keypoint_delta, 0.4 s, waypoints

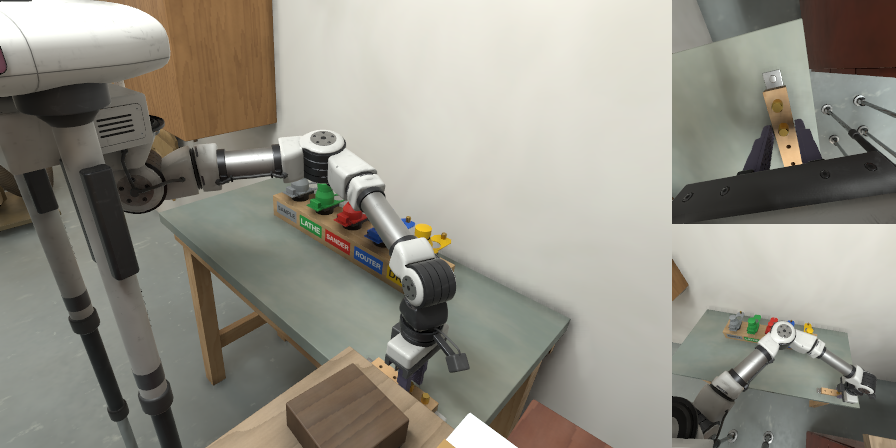R 152 603 498, 0 100 0, -72 0 -69, 30. Base. Camera 640, 2 49 87, 100 -3 0

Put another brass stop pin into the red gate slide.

R500502500478500479522500521 B500500500
